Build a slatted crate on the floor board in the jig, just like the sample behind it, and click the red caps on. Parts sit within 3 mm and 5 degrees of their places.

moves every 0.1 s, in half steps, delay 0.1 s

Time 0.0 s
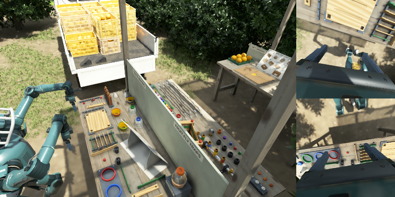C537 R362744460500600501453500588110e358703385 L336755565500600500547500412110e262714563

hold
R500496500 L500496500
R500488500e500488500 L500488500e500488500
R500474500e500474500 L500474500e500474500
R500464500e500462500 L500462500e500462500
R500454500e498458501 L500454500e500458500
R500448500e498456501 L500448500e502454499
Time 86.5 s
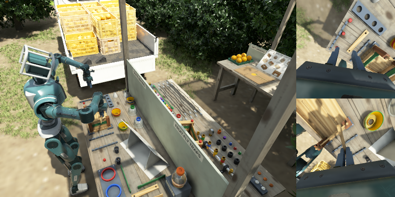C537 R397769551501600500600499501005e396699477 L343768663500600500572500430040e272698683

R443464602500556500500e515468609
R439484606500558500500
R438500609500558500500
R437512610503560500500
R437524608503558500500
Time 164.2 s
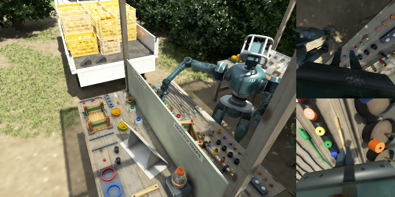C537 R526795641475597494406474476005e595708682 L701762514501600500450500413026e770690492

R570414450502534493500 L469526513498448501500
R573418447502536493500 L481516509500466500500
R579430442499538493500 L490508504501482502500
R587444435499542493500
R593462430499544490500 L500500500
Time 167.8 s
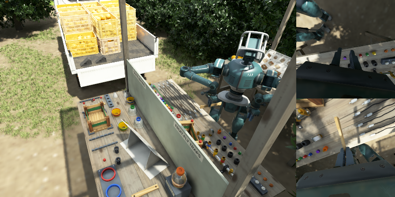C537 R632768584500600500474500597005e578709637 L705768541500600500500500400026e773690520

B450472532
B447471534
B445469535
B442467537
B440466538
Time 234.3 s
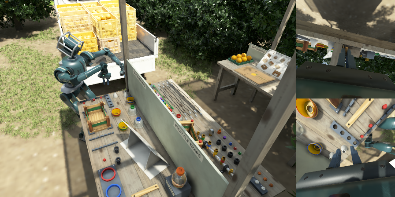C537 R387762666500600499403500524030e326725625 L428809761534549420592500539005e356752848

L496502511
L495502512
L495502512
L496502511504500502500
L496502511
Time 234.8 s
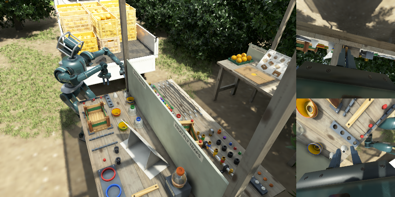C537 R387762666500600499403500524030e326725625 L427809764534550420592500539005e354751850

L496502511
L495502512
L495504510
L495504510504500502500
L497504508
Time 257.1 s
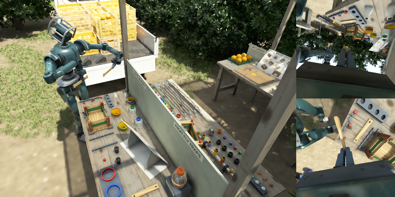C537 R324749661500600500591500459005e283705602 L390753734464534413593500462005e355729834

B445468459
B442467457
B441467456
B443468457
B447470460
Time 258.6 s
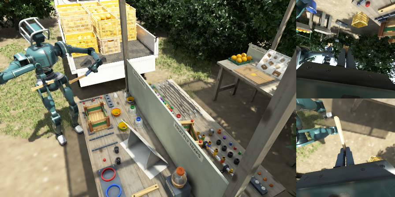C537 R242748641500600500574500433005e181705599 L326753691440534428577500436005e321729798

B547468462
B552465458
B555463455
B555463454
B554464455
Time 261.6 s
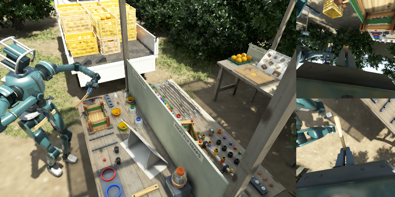C537 R297749526500600500595500469005e259705462 L354753606474534410596500472005e308730700

B522483539
B516487529
B509492519
hold
hold
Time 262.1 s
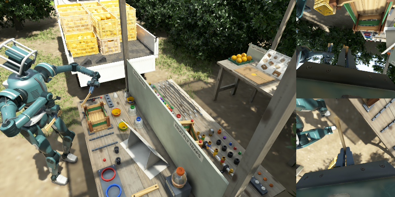C537 R314749524500600500598500483005e284705455 L359753611487534407599500486005e300730698

hold
hold
hold
hold
B504497507
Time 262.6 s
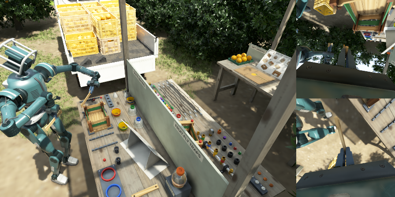C537 R314749524500600500598500482005e284705456 L359753611486534407599500485005e300730698

B510492519
B517486534
B524481546
B531476557
B536473566
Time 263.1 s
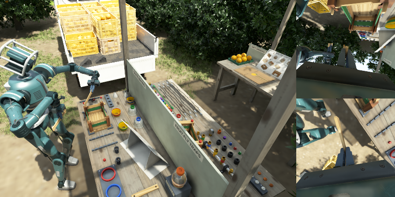C537 R326749525500600500600500493005e300705454 L361753616497534406600500496005e295730697

B539471572
B541470576
B542469577
B541470576
B538472571
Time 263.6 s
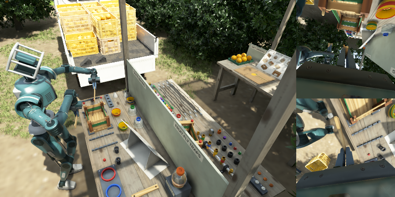C537 R357749532500600500598500520005e350705457 L367753630522534409597500523005e281730690

B535475565
B529478555
B523482545
B516487532
B509493518
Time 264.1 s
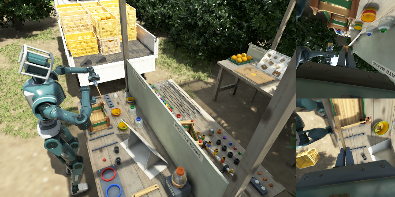C537 R377749543500600500592500539005e390705469 L368753640539534415591500542005e271730681

hold
hold
hold
hold
hold
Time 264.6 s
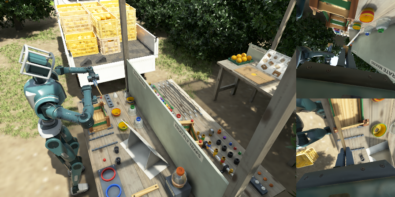C537 R380749545500600500591500542005e395705472 L368753642542534416590500544005e270730680

R491508511 L507506486
R481518524 L513514473
R469530540 L520522459500502500500
R459538554 L523524453
R450546567 L524524448500502500500
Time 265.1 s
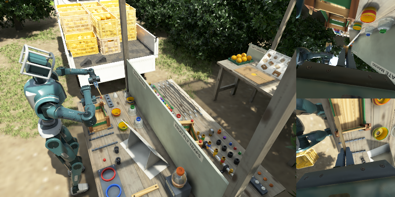C537 R376752550500600500591500542005e397706478 L370755637541534416590500544005e273732679

R444552575 L524526448500502500500
R441556578 L526526448500502500500
R441556578 L525526449500502500500
R444552575 L525524449
R447548570 L523524451500502500500
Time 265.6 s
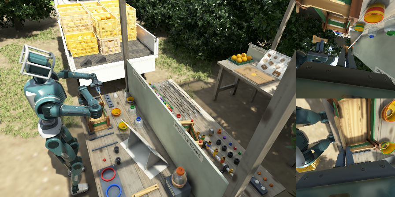C537 R360767571500600499591500542005e401714505 L377763622539534415591500542005e280738677

R456540556 L520520459
R469532543 L515514471
R481524524 L507508483
R491518511e495504515
R497510503 L500500500
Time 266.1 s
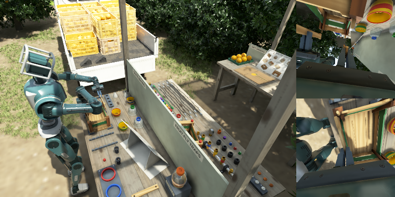C537 R352776582500600500591500542005e397721522 L381767614538535414591500541005e286742674

hold
hold
R500500500
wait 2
R500510503499502498500
R501522504
R501528504
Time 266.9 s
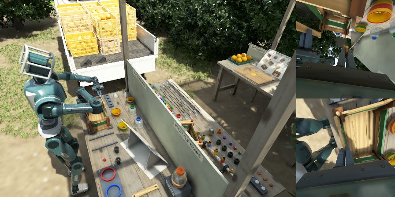C537 R351778583500600500591500541005e397721523 L381767614538535414591500541005e286743674

R501526502
R500522500502500499500
R500518500
R500510500
hold
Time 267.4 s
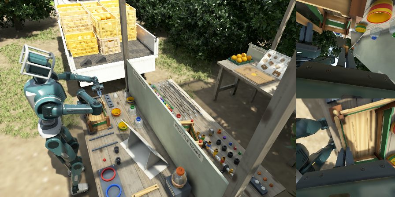C537 R351785583501600500591499541005e396724523 L381767614538535414591500541005e286743674

hold
R500512500
R500522500
R500530500
R502530499
R500526497
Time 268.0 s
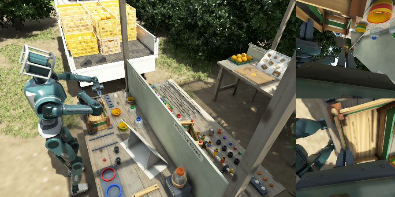C537 R352789583501600500591499541005e396726523 L381767614538535414591500541005e286743674

R500518500500500500517
hold
hold
R500500500
hold
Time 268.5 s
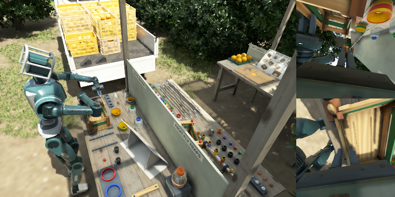C537 R352793583501600500591499541022e395728523 L381767614538535414591500541005e286743674

hold
R500482500
R500458500500500500508
R504428502
R508406503
R514388507
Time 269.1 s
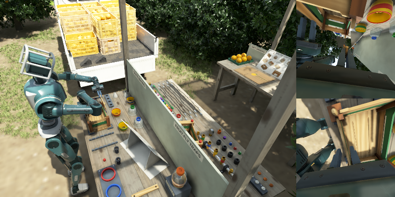C537 R351787583501600500591499541027e396724523 L381767614538535414591500541005e286743674

R521382509
R543390519
R569408530
R594442541
R607474547501500502500
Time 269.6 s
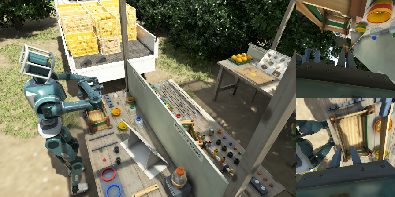C537 R358758586501600500591499541030e399709523 L381767614539535414591500541005e286743674

R605494544
R592500539500498500500
R569502530
R544502520
R522502510
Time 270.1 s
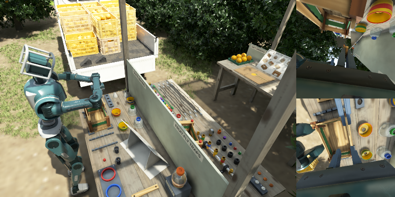C537 R385752598499600500591501541030e398707524 L381767614538535414591500541005e286743674

hold
hold
hold
hold
R500514500
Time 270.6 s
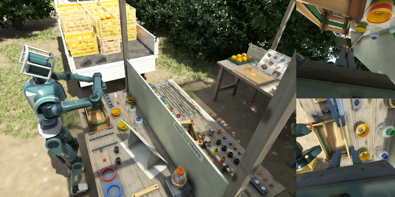C537 R388753599500600500591500542030e398707525 L381767614538535414591500541005e286743674

R500528503502500499500
R500536503
R500536503503500500500
R501536502
R501532502
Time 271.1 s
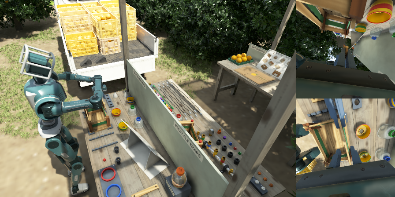C537 R388758599501600501591499542030e398710524 L381767614538535414591500541005e286743674

R500528500
R500522500
R500512500
hold
hold
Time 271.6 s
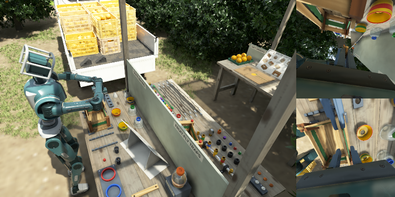C537 R388766600500600501591499542030e398713524 L381767614538535414591500541005e286743674

R500500500500500500470
hold
hold
hold
hold
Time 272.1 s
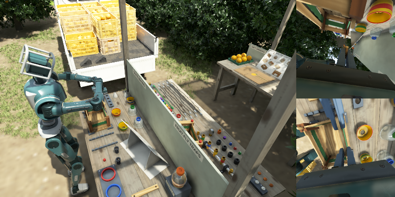C537 R388766600501600502591499542010e398713524 L381767614538535414591500541005e286743674

hold
hold
hold
L500500500500500500521
hold
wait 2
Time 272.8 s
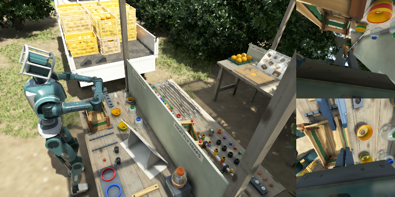C537 R388766600500600502591499542005e398713524 L381767614538535414591500541021e286743674

hold
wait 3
R500514500 L493494517
R500530500500502500500 L485488534
R499542498498502501500 L476484555503496503500
R500540500 L471488565508488506522
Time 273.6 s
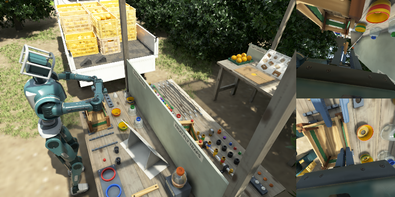C537 R388768600500600501591499541005e398715524 L380766616539535414591500541026e284741675

R500534500 L473514560520472511500
R500522500 L477542547530456519500
R500510500 L481554533532450525500e456438520
L484552527531450526500
L484552524529452528500
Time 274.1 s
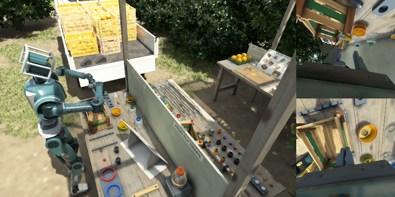C537 R388776600500600501591500541005e397718524 L373771631554555436576501565048e271729680

L483554526525452532500
L481552527522450534500e509512498
L478556530520446538500e515534493
L472564532520438544500
L466568534515430551500
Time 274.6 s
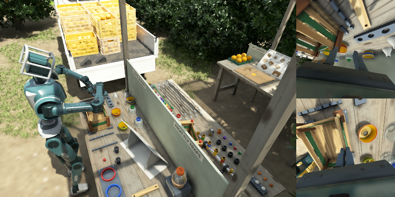C537 R388776600500600501591500541005e397718524 L368785637552582475541501591048e271728681

L461570531509428556500
L460566527503432556500
L465558520498442549500
L472546514494452539500
L478532508494466527500
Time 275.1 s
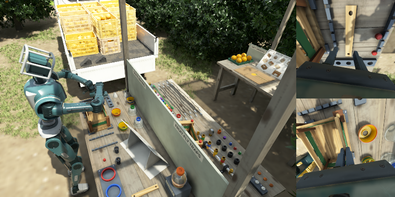C537 R388776600500600501591500541005e397718524 L359802644514599502482501598048e284738677

L485518505496478517500
L494508502
hold
hold
hold
hold
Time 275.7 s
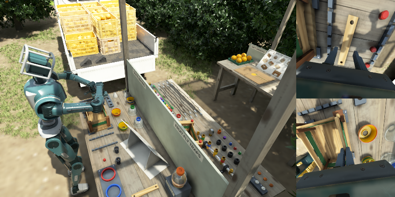C537 R388776600500600501591500541005e397718524 L355807646500600500465500594048e287740675

R500512497497500500500
R500524497
R500532497
R500530500
R500524500
R500518500
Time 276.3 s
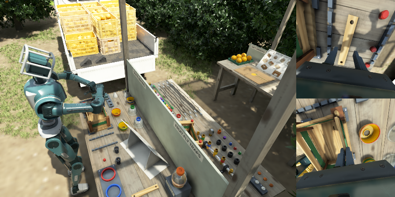C537 R388782599500600500591500541005e397721525 L355807646500600500465500594048e287740675

R500510500
hold
hold
R500510500 L499514498
R500522500 L496530498
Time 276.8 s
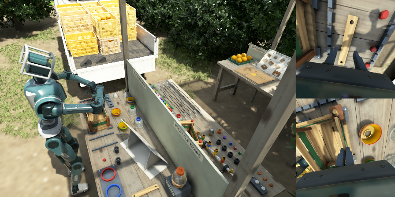C537 R388784599500600500591500541005e396722525 L355807646500600500465500594048e287740675

R500530500 L495542497
R500530500 L495544497
R500526500 L497538497
R500518500 L499530498
R500510500 L500516500
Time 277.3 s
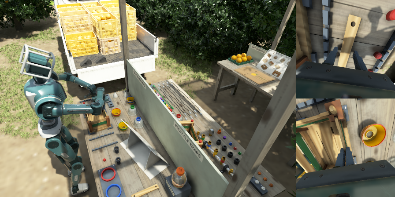C537 R388791599500600500591500541005e395725525 L354817645500600500465500594048e287744673

hold
R499506498
R499506498497500500517 L500500500498500501460
L500500500498500501460
L501500502500500500460
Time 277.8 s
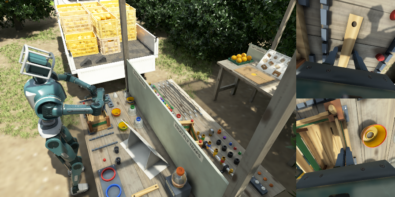C537 R388791599500600501591500541005e395726525 L354819645500600500465500594048e287745673

L500500500500500500462
hold
L500500500
hold
hold
R500482500 L500484497
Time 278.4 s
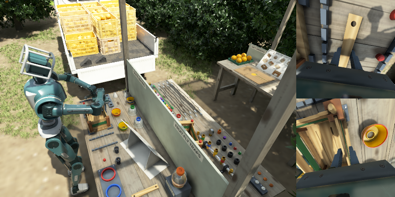C537 R388792599500600500591500541022e395726525 L354819645499600500465500594029e287745673

R502464496500502500516 L502466493
R504452478500510500500 L503446479
R506450452500520500500 L503434463500498500500
R513456420500534500500 L505422448500496500500
R516466399500544500500 L507414438500496500500
